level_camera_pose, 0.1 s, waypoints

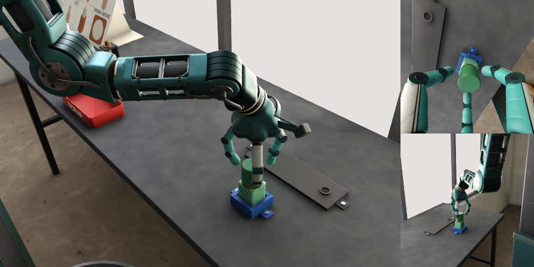R 76 555 618, 0 100 0, -88 0 -47, 64, tips 0 -39 152, 35 20 152, -36 21 152. Base. Camera 667, -4 60 80, 100 6 0
R519639404500600500412500453064t500500500i500500500m500500500 B500500500

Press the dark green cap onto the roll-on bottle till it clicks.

R519639404499600500412499452080t500491500i507504500m493504500 B501500500
